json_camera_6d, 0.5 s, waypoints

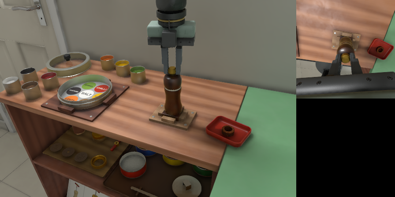R 63 -79 657, 7 83 55, 97 7 -23, 21. Camera 462, -7 -83 -55
{"arm": {"position": [0.063, -0.079, 0.657], "rotation": [0.227, -0.548, 0.805, 0.972, 0.069, -0.227], "gripper": 0.021}}

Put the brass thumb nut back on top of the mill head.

{"arm": {"position": [0.063, -0.079, 0.657], "rotation": [0.787, -0.383, 0.483, 0.612, 0.396, -0.684], "gripper": 0.036}}
